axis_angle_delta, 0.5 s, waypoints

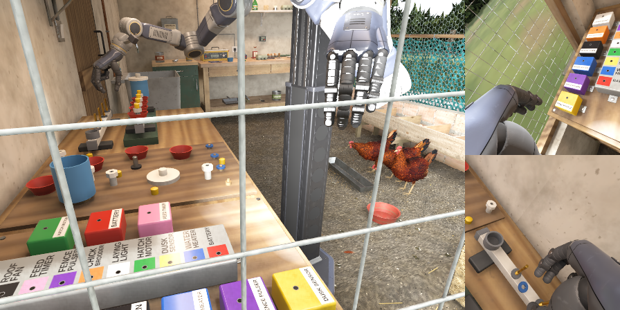R 549 -331 1040, 0 0 -100, 99 12 0, 33, tips 15 22 124, 24 71 125, 6 71 125, -10 39 64, -22 40 57. L 321 551 1111, 0 0 -100, -77 -64 0, 96, tips 15 12 123, 21 -106 124, 4 -106 125, -13 -107 122, -28 -104 102. Base. Camera 672 876 1221, -43 -82 -38, -88 47 -2

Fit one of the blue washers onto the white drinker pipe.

right position: -8.9 16.3 -1.5; rotation: 0.03 0.04 1.00 12.2; gripper: 3.4; thumb: 0.0 0.0 0.1; index: 0.0 0.0 0.0; middle: 0.0 -0.1 0.0; ring: 0.0 0.1 0.1; little: 0.1 -0.1 0.3
left position: 0.0 0.0 0.0
base: 0.0 0.0 0.0
